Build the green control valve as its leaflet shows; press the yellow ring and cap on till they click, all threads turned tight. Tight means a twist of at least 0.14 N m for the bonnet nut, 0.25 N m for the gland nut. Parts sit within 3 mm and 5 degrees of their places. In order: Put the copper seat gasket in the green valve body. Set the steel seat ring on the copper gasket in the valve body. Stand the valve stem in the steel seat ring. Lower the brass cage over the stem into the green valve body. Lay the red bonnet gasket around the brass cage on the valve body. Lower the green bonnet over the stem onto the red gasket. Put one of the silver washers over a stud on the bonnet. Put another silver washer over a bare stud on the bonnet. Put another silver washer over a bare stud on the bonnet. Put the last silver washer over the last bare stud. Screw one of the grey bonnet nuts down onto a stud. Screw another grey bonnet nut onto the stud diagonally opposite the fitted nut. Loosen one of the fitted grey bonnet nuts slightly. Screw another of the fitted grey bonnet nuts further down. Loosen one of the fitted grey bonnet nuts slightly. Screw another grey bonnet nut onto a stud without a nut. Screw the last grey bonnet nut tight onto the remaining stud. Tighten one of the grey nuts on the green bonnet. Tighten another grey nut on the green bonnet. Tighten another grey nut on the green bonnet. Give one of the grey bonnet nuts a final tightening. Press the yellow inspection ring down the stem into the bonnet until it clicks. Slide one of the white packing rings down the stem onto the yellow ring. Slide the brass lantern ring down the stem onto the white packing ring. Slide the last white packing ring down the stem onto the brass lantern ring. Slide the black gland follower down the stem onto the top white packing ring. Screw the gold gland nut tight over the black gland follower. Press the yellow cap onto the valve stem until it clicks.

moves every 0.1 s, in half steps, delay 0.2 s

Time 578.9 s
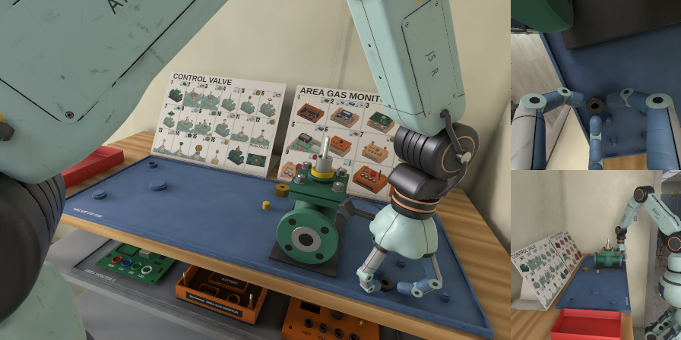C524 R561590340500600500589500545034t500475633i522512633m478512632e506463323

Rt500503500i495498500m504498500
Rt500503500i495498500m504498500
Rt500503500i495498500m504498500
Rt500499500i499500500m501500500
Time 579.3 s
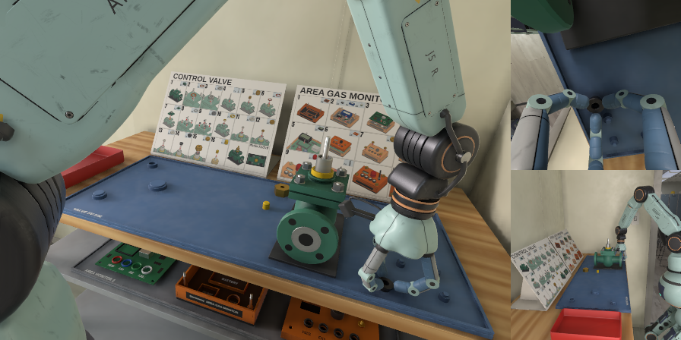C524 R561590340500600500589500545023t500481633i517509633m483510632e506463323

Rt500501498i497498497m503498498
Rt500503497i494496495m506497496
hold
Ri494497496
hold
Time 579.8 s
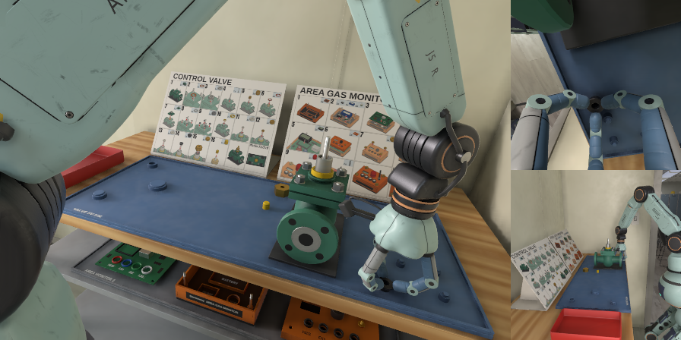C524 R561590340500600500589500545020t500481632i515508633m484509633e506463323

hold
R500490500
R500476500
R500460500
R498446501
R496426506
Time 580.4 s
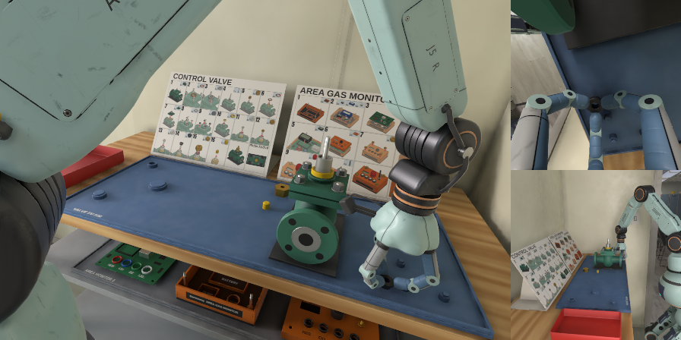C524 R561588340500600500589500545020t500481632i515508633m484509633e504462322

R492412512
R487406519500500500500
R480408529
R475408537
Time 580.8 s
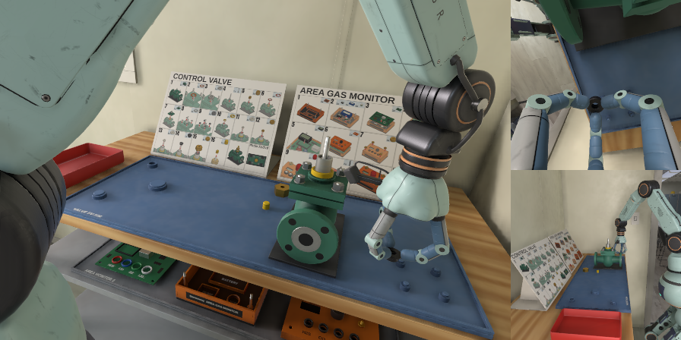C524 R560572341500600500589500545020t500481632i515508633m484509633e496455320

R469414544
R464422551
R459428555
R456432559
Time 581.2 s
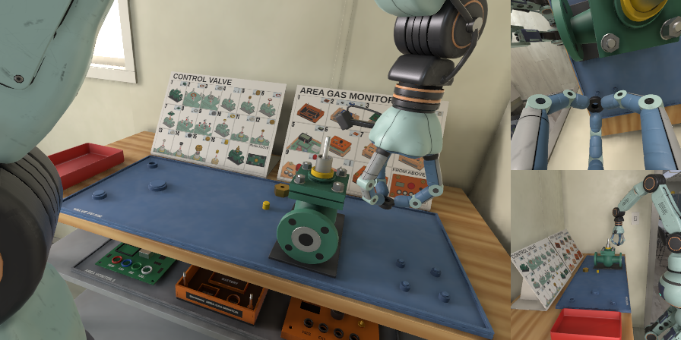C524 R555552349501600500589499545020t500481632i515508633m484509633e485448318

R453436562
R456442563
R457446561
R463462549
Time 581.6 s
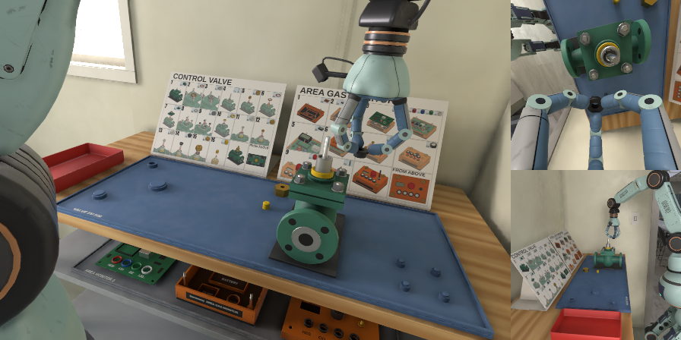C524 R545536362501600500589499545020t500481632i515508633m484509633e476445317

R471478539
R486490522
hold
hold
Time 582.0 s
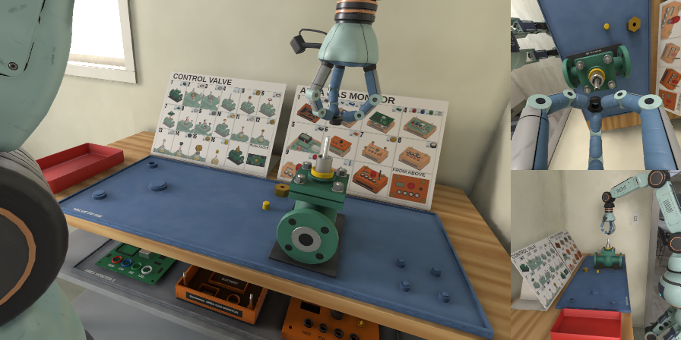C524 R537528373501600500589499545020t500481632i515508633m484509633e472444318

hold
hold
R500516500
R500532500
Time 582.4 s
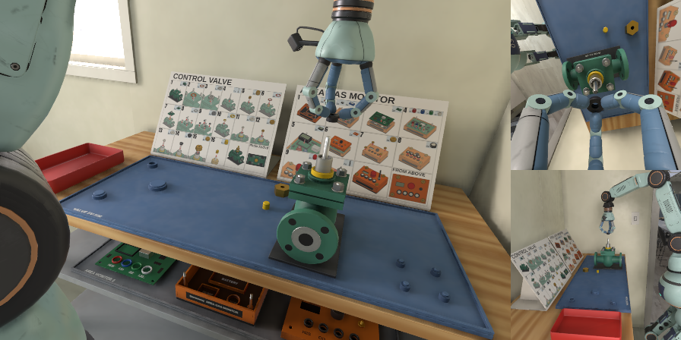C524 R536527374500600500589500545020t500481632i515508633m484509633e472445319

R500532500
R500524500
R498518501
R498516501
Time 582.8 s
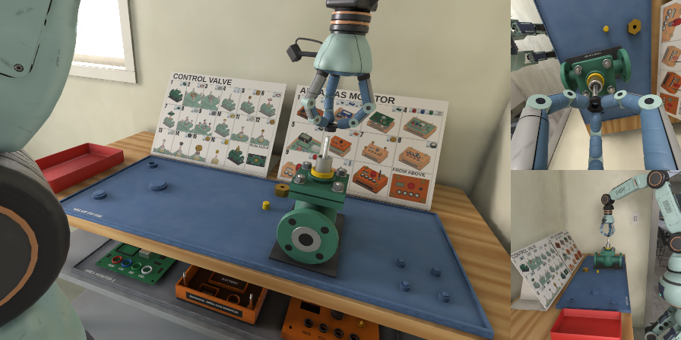C524 R536532374500600500589500545020t500481632i515508633m484509633e473445320

R500510500
hold
hold
R500518500
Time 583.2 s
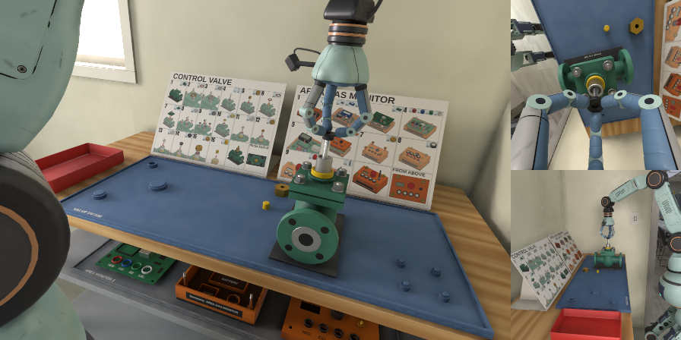C524 R536536374500600500589500545020t500481632i515508633m484509633e474445320

R500536500
R500536500
R500526500
R499522498
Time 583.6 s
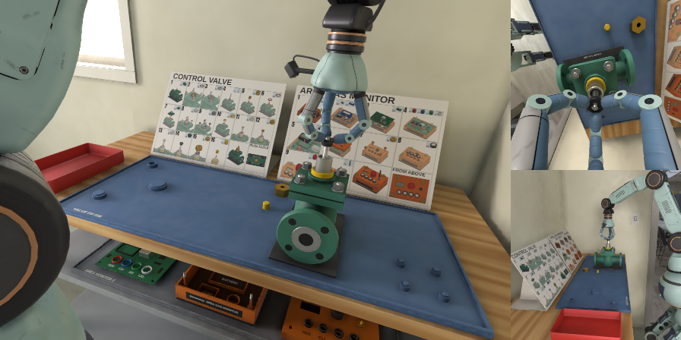C524 R536540374500600500589500545020t500481632i515508633m484509633e475446321

R500516500
R500508500
R500504500
hold
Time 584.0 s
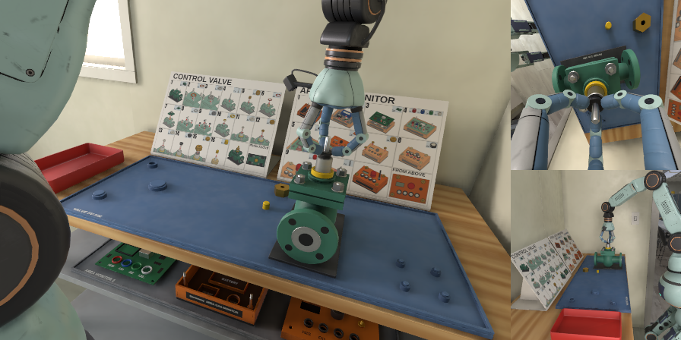C524 R536545374500600500589500545020t500481632i515508633m484509633e476447322

hold
Rt500503498i496498497m504497497
Rt500501499i499499499m501499499
Rt500499500i501501500m499501500
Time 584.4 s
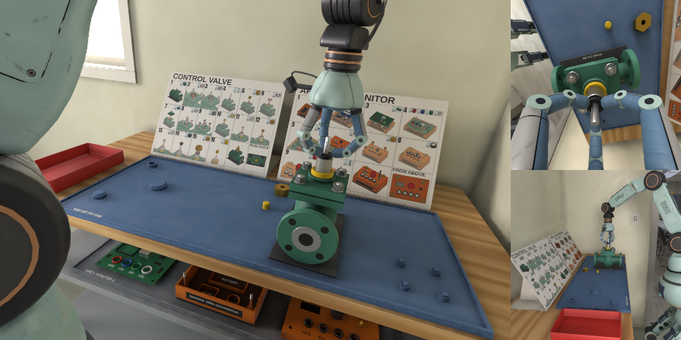C524 R536545374500600500589500545020t500481632i515508633m484509633e476447322

Rt500497500i503502500m497502500
Rt500495500i504503500m496503500
Rt500497500i505503500
Rm498501500
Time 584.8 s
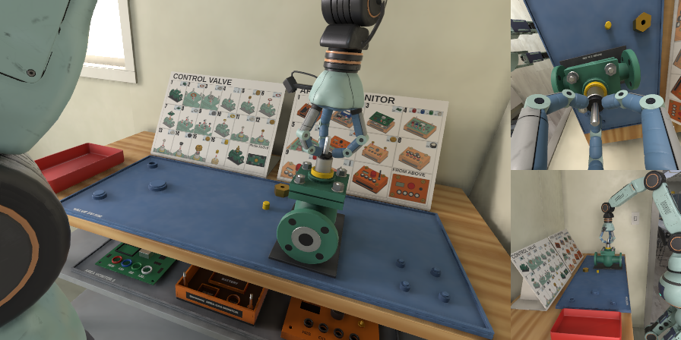C524 R536545374500600500589500545024t500479632i516509633m482510633e476447322

Ri502501500
hold
hold
R500488500
R500478500
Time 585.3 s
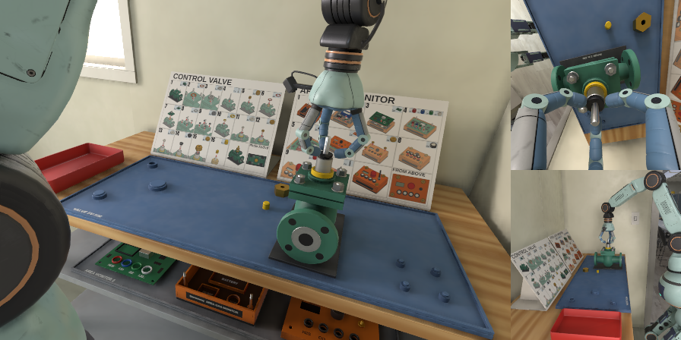C524 R536545374500600500589500545031t500477632i520512633m480512633e476447322

R500484500
R500494500
hold
hold
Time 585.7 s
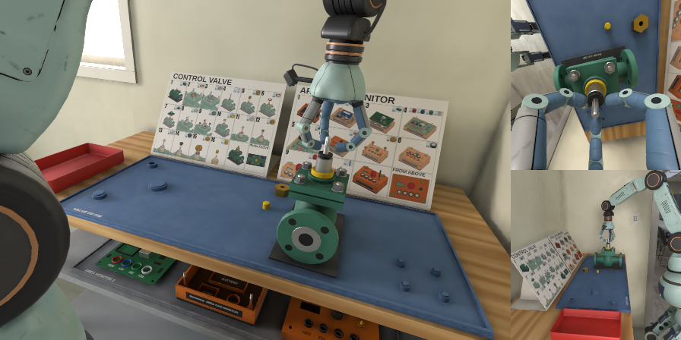C524 R536542374500600500589500545031t500477632i520512633m480512633e475446322

hold
Rt500493506i506503506m494504506
Rt500477514i521512514m479513514
Rt500458515i536521515m464521515
Rt500454507i542524507m459524507
Rt500467500i529517500m471516500
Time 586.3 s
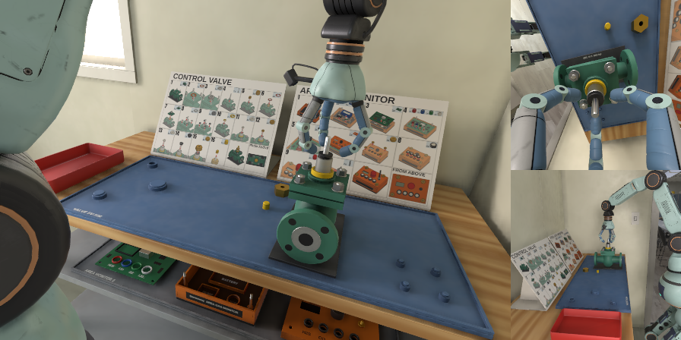C524 R536542374500600500589500545061t500461644i533519644m466520644e475446322

Rt500482497i516509497m484509497
hold
hold
Rt500499500
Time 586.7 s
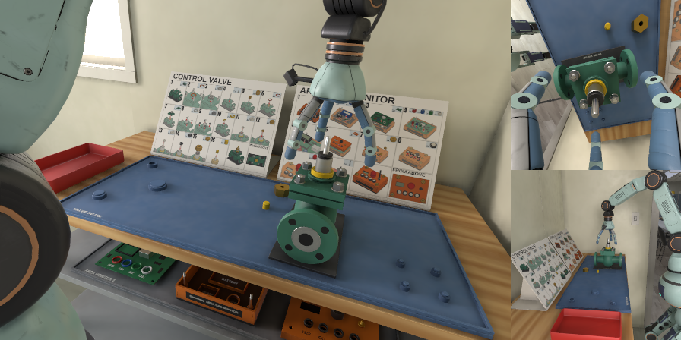C524 R536542374500600500589500545142t500419647i569540647m431540647e475446322

hold
R500498500
R500490500
R500480500
R500472500
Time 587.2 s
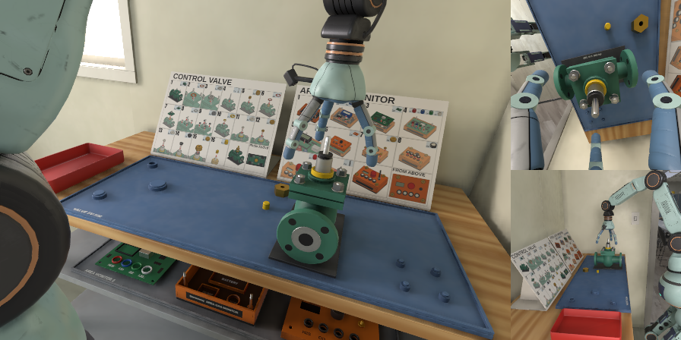C524 R536542374500600500589500545142t500418646i571541647m430541647e475446322

R499464503500498500500t500506500i495497500m505497500
R497462517500492500500t500513500i490494500m510494500
R491466535500486500500t500512500i490494500m510494500
R487488554500480500500t500509500i491495500m509495500
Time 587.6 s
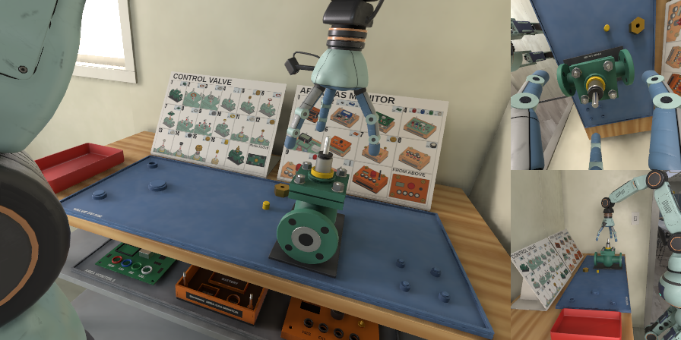C524 R536536374500600500589500546142t500419647i569540647m431540647e474445320

R484510566500476500500t500506500i490495500m510494500
R483522571500476500500t500505500i490495500m510494500
R483526571500476500500t500505500i491495500m510494500
R482530567500476500500t500507500i491494500m510494500
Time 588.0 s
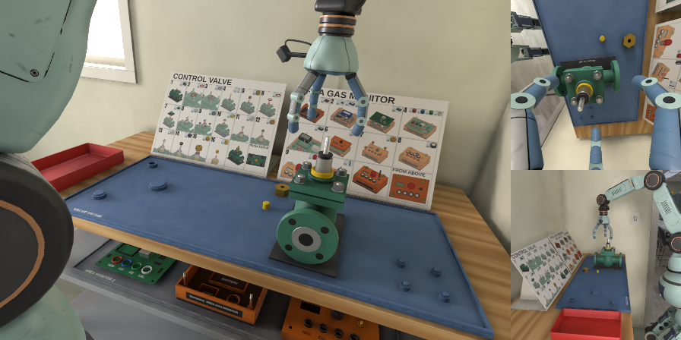C524 R533533385500600500582500558115t500434647i556532647m444532647e475447325

R483532565503474501500t500508500i490494500m510494500
R485538564503476501500t500508500i490494500m510494500
R485544559502478499500t500508500i490494500m510494500
R485552555500478500500t500509500i490494500m510494500
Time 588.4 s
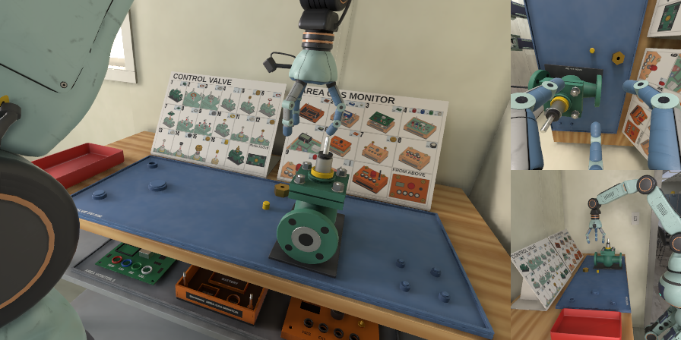C524 R529539400500600500569500572090t500442647i544526647m456525647e478453334

R488556547500478500500t500508500i495497500m505497500
R491562539502480499500t500511500i495497500m504498500
R492566530502482499500t500512500
R493570523503484501500t500502500i495497499m505497499
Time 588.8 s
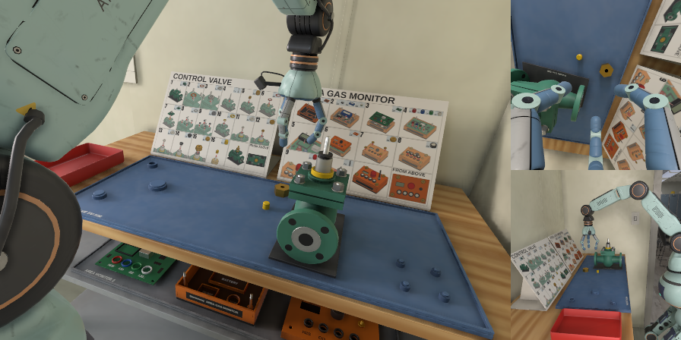C524 R526550412500600499556501583066t500453647i534519647m467519647e481461344

R495570518503486501500t500504499i491495498m509495498
R497566512502488499500i498499499m502499499
R499558507500488500500t500507499i496498499m504498499
R499544503500492500500t500502500i504503501m496503501
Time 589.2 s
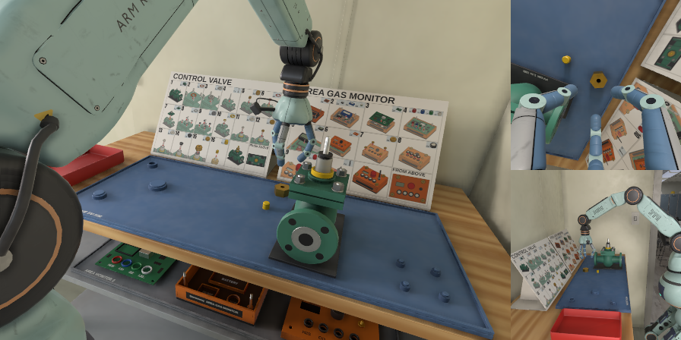C524 R525566418500600500545500589053t500461647i528516646m472516646e483468351

R498532501500494500500i504502501
R498516501m496502501
R500506500
hold
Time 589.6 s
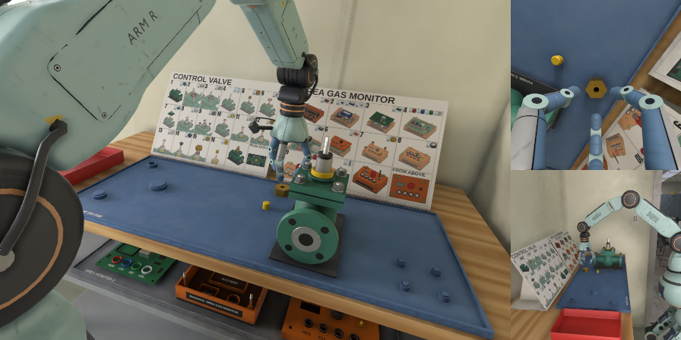C524 R524576419500600500539500592051t500465646i528517646m472517646e485472354

hold
R500516500
R498532501
R499536503
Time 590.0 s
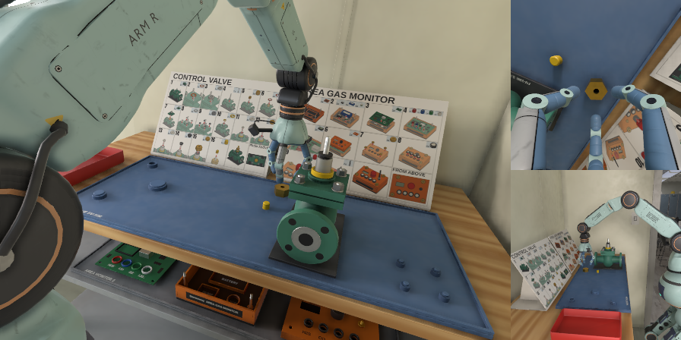C524 R524577419500600500539500592053t500465646i530517647m470517647e485472354

R501532502
R500528500
R500518500
R500510500
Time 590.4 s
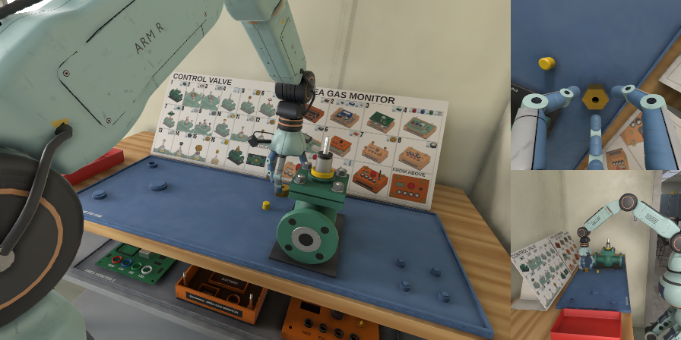C524 R524585419500600500539500592053t500465646i530517647m470517647e486476357

hold
hold
Rt500504501i496498500m504498500
hold
Rt500505500i496498500m504497500
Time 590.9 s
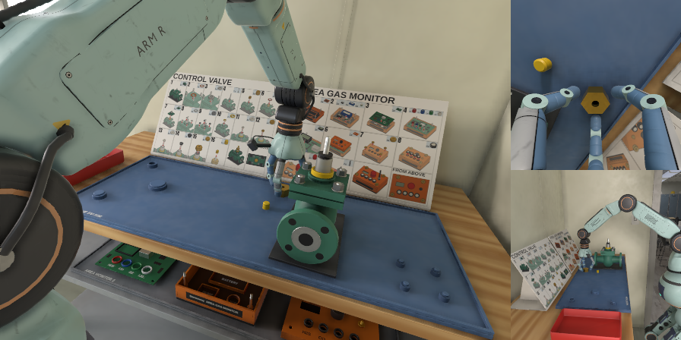C524 R524586419500600500539500592053t500465646i530517647m470517647e487477357

Rt500506500i496498500m504497500
Rt500506500i496498500m504497500
Rt500505500i496497500m505498500
Ri496497500m505498500
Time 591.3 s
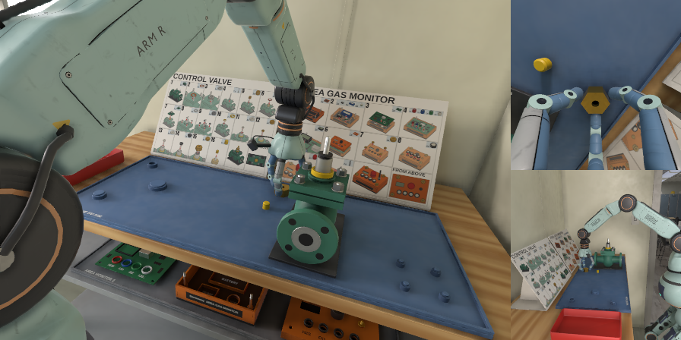C524 R524586419500600500539500592042t500471647i526515647m475514647e487477357

Rt500500499i496497500m502499500
Rt500504498i496498498m504498498
Rt500511496i489494495m512493495
Rt500514495i486492493m515491493
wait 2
